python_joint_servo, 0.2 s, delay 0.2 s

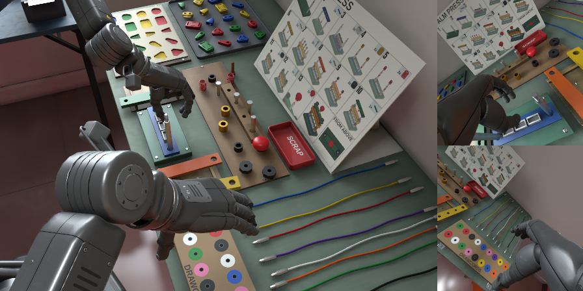R joints 126 73 -94 128 -96 74 -137, 438 -256 246, 0 0 -100, 97 25 0, 96, tips 15 -12 123, 21 106 124, 4 106 125, -13 107 122, -28 104 102. L joints 112 50 -117 128 45 -67 99, 477 170 71, 2 -8 -100, -99 -10 -1, 31, tips 15 -24 125, 24 -70 125, 6 -70 125, -10 -40 66, -22 -39 59. Torso joints 175. Camera 377 -574 784, 18 64 -74, 96 -28 -1
right.servo_j([2.205, 1.280, -1.638, 2.239, -1.670, 1.299, -2.388])
right.gripper.move(0.096)
right.move_thumb(0.015, -0.012, 0.123)
right.move_index(0.021, 0.106, 0.124)
right.move_middle(0.004, 0.106, 0.125)
right.move_ring(-0.013, 0.107, 0.122)
right.move_little(-0.028, 0.104, 0.102)
left.servo_j([1.956, 0.879, -2.041, 2.229, 0.784, -1.166, 1.724])
left.gripper.move(0.031)
left.move_thumb(0.015, -0.024, 0.125)
left.move_index(0.024, -0.070, 0.125)
left.move_middle(0.006, -0.070, 0.125)
left.move_ring(-0.010, -0.040, 0.066)
left.move_little(-0.022, -0.039, 0.059)
torso.move(0.175)

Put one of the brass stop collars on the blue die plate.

right.servo_j([2.204, 1.280, -1.639, 2.240, -1.671, 1.298, -2.387])
left.servo_j([1.879, 0.844, -1.975, 1.939, 0.847, -0.876, 1.693])
left.move_index(0.023, -0.071, 0.125)
left.move_middle(0.006, -0.069, 0.125)
left.move_little(-0.022, -0.039, 0.060)
